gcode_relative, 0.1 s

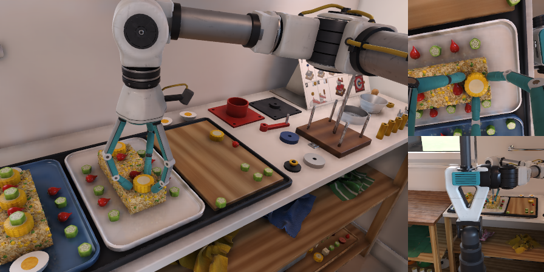R 521 -88 66, 0 0 -100, -69 72 0, 42, tips 0 -27 199, 24 14 200, -24 14 199. Camera 112 162 458, 61 -60 -51, -66 -75 9

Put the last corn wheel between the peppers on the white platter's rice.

G91 G1 X0.0 Y0.0 Z0.0 A0.0 B0.0 C0.0 S48.4
